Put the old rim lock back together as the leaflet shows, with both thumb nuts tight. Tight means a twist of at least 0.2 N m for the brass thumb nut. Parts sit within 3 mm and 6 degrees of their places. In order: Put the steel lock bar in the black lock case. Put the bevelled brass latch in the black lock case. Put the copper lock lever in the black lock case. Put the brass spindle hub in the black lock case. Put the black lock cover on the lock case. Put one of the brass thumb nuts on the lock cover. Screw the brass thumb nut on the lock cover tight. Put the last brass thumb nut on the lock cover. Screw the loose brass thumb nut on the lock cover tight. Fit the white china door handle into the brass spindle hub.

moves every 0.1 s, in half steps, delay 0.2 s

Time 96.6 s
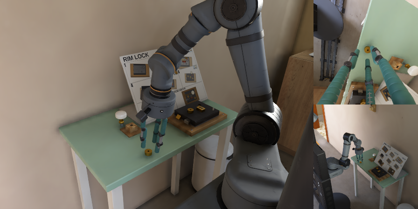C528 R500629418491599505402492482042e544516393

R500504500498500496500
hold
R500500502
hold
hold
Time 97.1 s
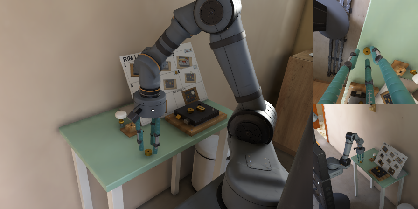C528 R498631419500600500402500482042e537518397

hold
R496514502500502500500
R494524502500504500500
R494524502
R498520500
hold
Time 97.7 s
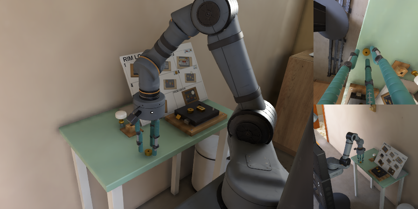C528 R497634419500600500401500483042e535519398

R500504500
hold
R500500500500500500472
hold
hold
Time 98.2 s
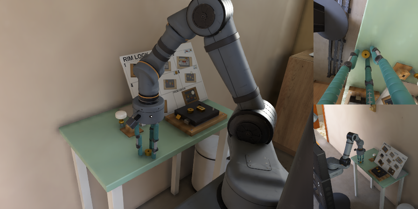C528 R497637419500600500401500483042e533520399

hold
hold
hold
hold
hold
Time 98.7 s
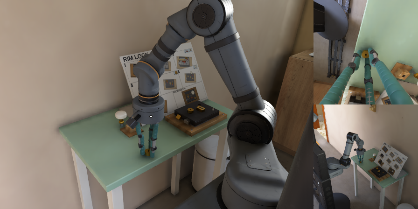C528 R497637419500600500401500483026e533520399

hold
hold
R500478500
R502454500
R508426504502494500500
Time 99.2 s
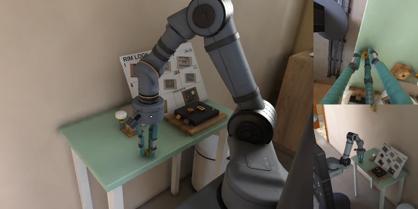C528 R497636419500600500401500483025e533520399

R515410513506486500500
R532420528510470503500
R553442545516454503500
R564468558520444503500
R568490560524440502500
